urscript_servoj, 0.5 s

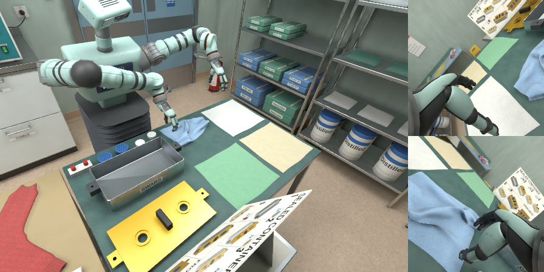R joints 123 20 -96 106 -140 93 -90, 440 104 896, 1 1 -100, 100 1 1, 56, tips 13 5 105, 18 73 105, 3 73 105. L joints -30 101 59 123 109 -78 60, 440 380 1021, 1 0 -100, -100 1 -1, 81, tips 13 10 103, 18 -89 104, 3 -90 105. Torso joints 171. Base. Camera 1123 -320 1517, -56 52 -65, 64 76 6
servoj([2.1420, 0.3480, -1.6752, 1.8416, -2.4508, 1.6158, -1.5681]) # right
rq_move(79) # right
set_thumb([0.013, 0.005, 0.105]) # right
set_index([0.018, 0.073, 0.105]) # right
set_middle([0.003, 0.073, 0.105]) # right
servoj([-0.5278, 1.7644, 1.0299, 2.1398, 1.9055, -1.3653, 1.0521]) # left
rq_move(0) # left
set_thumb([0.013, 0.010, 0.103]) # left
set_index([0.018, -0.089, 0.104]) # left
set_middle([0.003, -0.090, 0.105]) # left
set_torso([0.171])
set_base([0.000, 0.000, 0.0000])

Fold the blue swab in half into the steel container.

servoj([2.0925, 0.3196, -1.7282, 1.8313, -2.5072, 1.5938, -1.5134]) # right
set_base([0.000, 0.000, 0.0001])
